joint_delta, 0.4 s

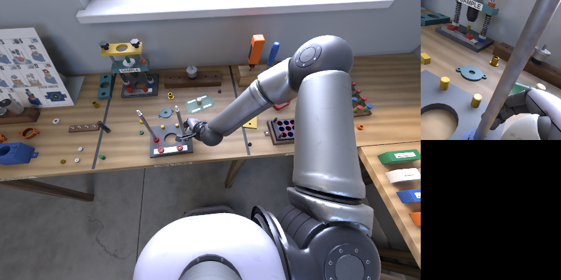R joints 113 14 35 120 14 40 -14, 444 60 41, -1 48 -88, 100 0 -1, 33, tips 12 17 104, 20 62 105, 5 62 106, -8 34 56. Torso joints 813. Base. Head -6 63. Camera 114 -7 616, 45 -4 -89, -10 -99 0

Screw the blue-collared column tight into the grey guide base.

R478499499489483507504499t500501500i500500500m500499500r500500499 B500500500 E500499
